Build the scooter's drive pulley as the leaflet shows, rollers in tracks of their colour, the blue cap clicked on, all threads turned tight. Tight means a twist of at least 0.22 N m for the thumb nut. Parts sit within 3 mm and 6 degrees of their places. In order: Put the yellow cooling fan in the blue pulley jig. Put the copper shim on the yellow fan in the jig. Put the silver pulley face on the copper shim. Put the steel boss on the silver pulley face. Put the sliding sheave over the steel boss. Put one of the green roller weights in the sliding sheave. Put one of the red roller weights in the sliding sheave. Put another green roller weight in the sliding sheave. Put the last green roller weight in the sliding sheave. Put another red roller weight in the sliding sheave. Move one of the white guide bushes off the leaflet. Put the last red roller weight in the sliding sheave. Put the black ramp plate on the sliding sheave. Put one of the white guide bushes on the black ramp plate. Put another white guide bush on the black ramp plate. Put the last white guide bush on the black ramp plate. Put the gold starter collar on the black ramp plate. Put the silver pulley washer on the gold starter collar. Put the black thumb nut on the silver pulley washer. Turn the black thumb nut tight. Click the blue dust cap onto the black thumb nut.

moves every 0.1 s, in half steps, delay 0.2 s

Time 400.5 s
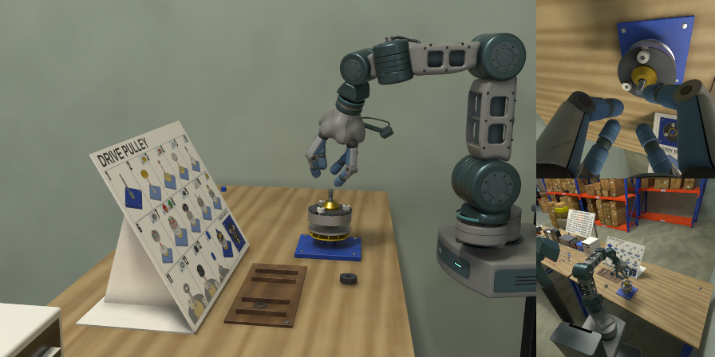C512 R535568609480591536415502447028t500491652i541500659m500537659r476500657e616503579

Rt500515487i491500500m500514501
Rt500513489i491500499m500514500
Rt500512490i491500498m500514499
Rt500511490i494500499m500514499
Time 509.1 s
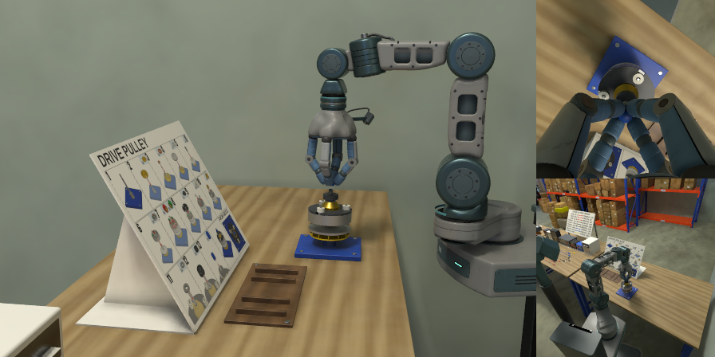C512 R537573607500600500463500407012t500485657i515500658m500516656r484500657e606502587

R500512500
R502512501
R500514500
R500512500
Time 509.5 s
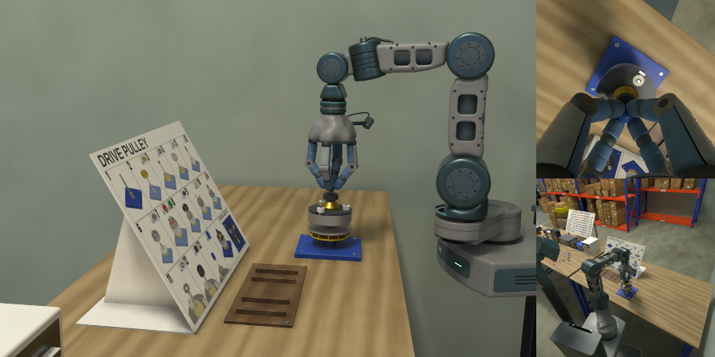C512 R537576607500600500463500407012t500485657i515500658m500516656r484500657e605502587

R500508500
hold
hold
R500498500
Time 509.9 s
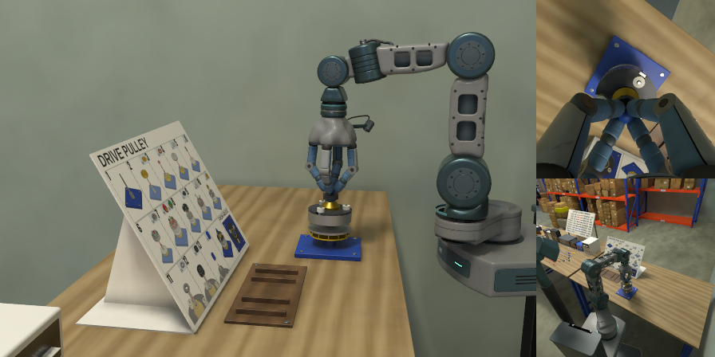C512 R537577607500600500463500407012t500485657i515500658m500516656r484500657e605502587

R500490500
R500490500
hold
hold
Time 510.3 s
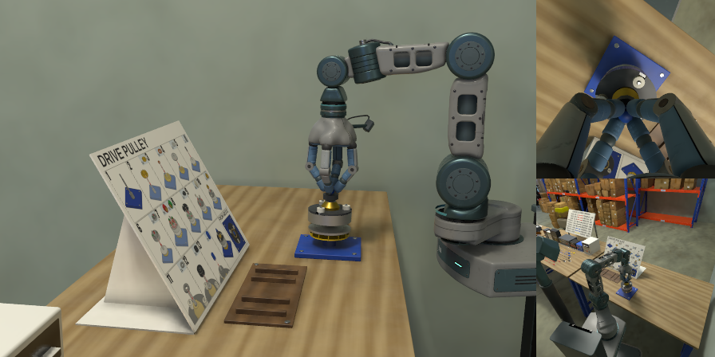C512 R537577607500600500463500407012t500485657i515500658m500516656r484500658e605502587

R502500501
hold
hold
hold
R500500500
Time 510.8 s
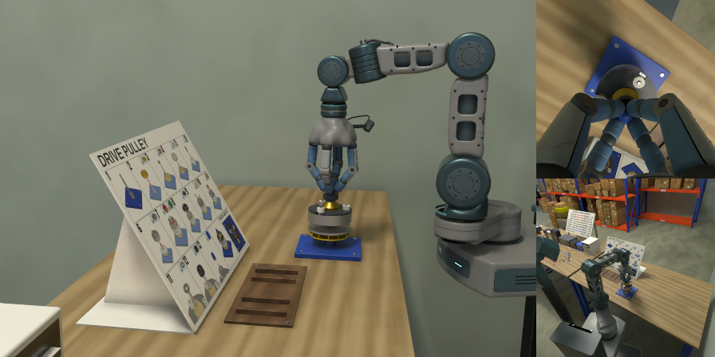C512 R537577607500600500463500407012t500485657i515500658m500516656r484500658e606502586

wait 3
Rt500508496i486499493m499488494r514499493
Rt500502499i496500498m500496498r504500498
Rt500499500i501500500m500501500r499500500
Rt500497500i503500500m500503500r497500500
Rt500495500i506500500m500505500r494500500
Rt500481500i519500499m500519500r481500499
Rt500483500i517500499m500516500r483500499
Rt500489500i512500500m500511501r489500500
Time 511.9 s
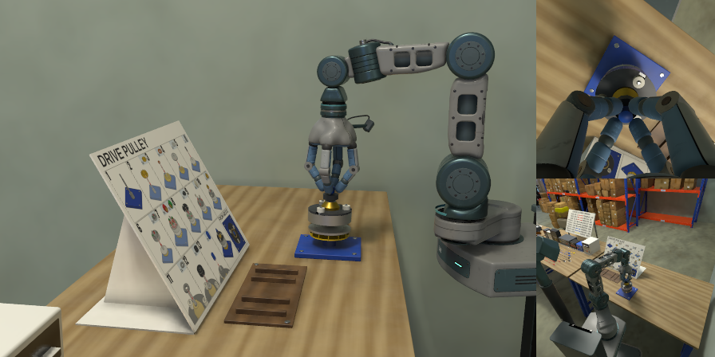C512 R537577607500600500463500407029t500476658i524500658m500524657r476500658e605502587

Ri504500500m500503500
hold
R500498500
R500490500
R498474499
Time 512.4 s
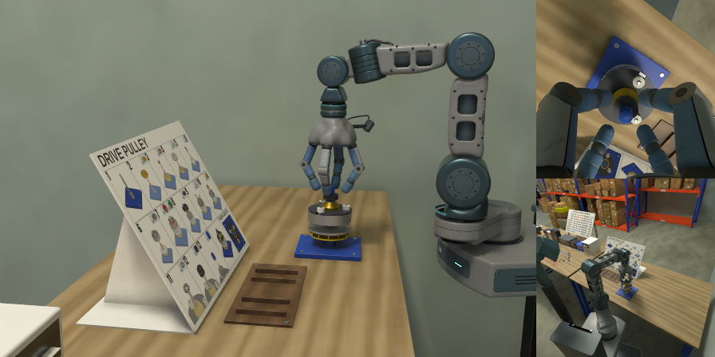C512 R537577607500600500463500407050t500465658i535500658m500534657r465500658e605502587

R497442501
R500420500
R500424500
R498440499
